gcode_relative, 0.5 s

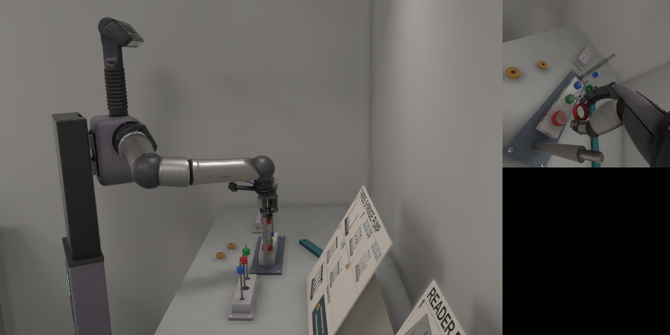R 378 -409 133, -1 0 -100, 60 80 -1, 32, tips 12 17 104, 20 62 105, 6 62 105, -8 34 55. Base. Camera -221 -1709 604, 39 90 -21, 91 -40 -4

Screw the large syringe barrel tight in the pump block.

G91 G1 X0.5 Y0.0 Z0.0 A-0.1 B-0.1 C25.0 S23.4
M100 (thumb) 0.8 1.4 0.1
M100 (index) 0.0 -6.4 0.1
M100 (middle) 0.0 -6.5 0.1
